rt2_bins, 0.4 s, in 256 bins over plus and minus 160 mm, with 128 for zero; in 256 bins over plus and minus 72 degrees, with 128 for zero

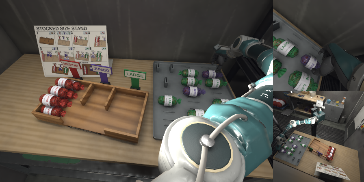R 83 -860 913, -2 0 -100, 51 -86 -1, 41, tips 15 8 124, 15 85 125, 6 43 74, -10 40 66, -21 39 59. Base. Head -55 48. Camera 94 -72 1413, 38 -54 -75, -82 -57 0

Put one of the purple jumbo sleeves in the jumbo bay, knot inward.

0 129 128 124 128 128 128 147 128 128 128 128 128 128 128 128 128 128 128 128 128 128 128 128 128 128 128 128
